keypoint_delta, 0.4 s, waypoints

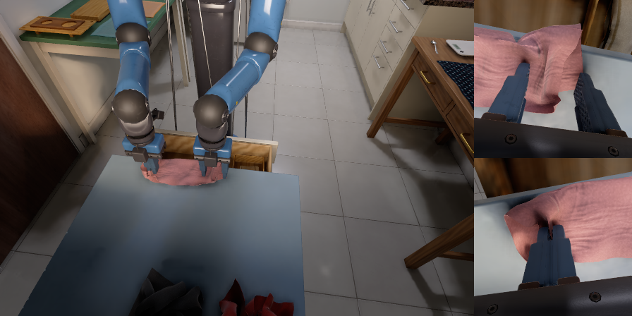R -229 592 460, 0 100 -1, 99 0 -11, 3. L -49 591 449, 0 100 0, 99 0 -11, 50. Base. Camera 727, 2 76 65, 100 -3 0

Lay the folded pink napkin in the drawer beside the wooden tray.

R500500500496501500504501499 L495471501507499499495500500 B500500500
